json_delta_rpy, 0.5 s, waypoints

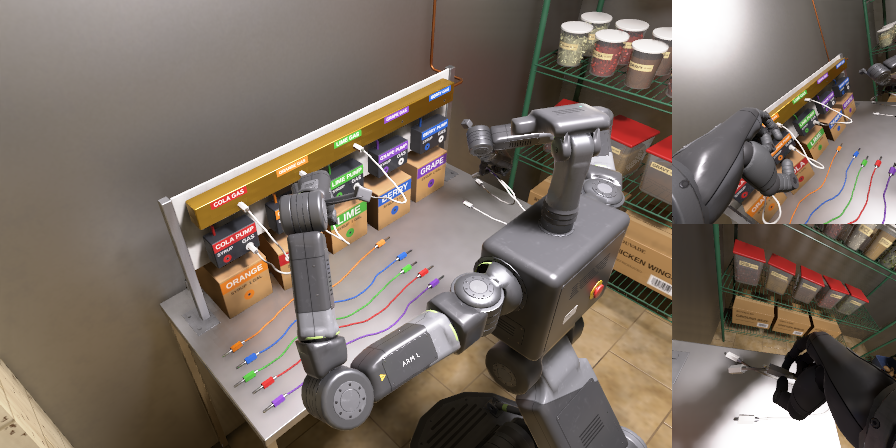R 431 -427 128, 23 -9 -97, -36 -93 0, 3, tips 18 33 106, 19 58 109, 6 45 62, -10 43 56, -22 42 51. L 333 311 457, 21 -43 -88, -78 46 -41, 18, tips 17 -24 106, 17 -70 107, 6 -43 74, -10 -41 66, -21 -39 59. Base. Camera -333 810 1103, 61 -46 -64, -64 -76 -6

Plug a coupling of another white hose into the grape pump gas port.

{"right": {"position": {"x": 3.0, "y": 35.1, "z": 92.4}, "rotation": {"roll": 11.5, "pitch": -0.2, "yaw": 2.0}, "grip": 0.00, "thumb": {"thumb_x": 1.4, "thumb_y": 15.1, "thumb_z": -8.1}, "index": {"index_x": 2.7, "index_y": -17.7, "index_z": -11.1}, "middle": {"middle_x": 0.0, "middle_y": 0.0, "middle_z": 0.4}, "ring": {"ring_x": 0.0, "ring_y": -0.3, "ring_z": 0.1}, "little": {"little_x": 0.6, "little_y": -0.7, "little_z": 0.2}}, "left": {"position": {"x": -0.1, "y": 0.0, "z": 0.0}, "thumb": {"thumb_x": -0.8, "thumb_y": -0.1, "thumb_z": 0.2}, "index": {"index_x": 0.0, "index_y": -0.6, "index_z": 0.6}, "middle": {"middle_x": 0.0, "middle_y": -0.1, "middle_z": -0.4}, "ring": {"ring_x": 0.0, "ring_y": 0.0, "ring_z": -0.1}, "little": {"little_x": 0.0, "little_y": -0.1, "little_z": -0.5}}}
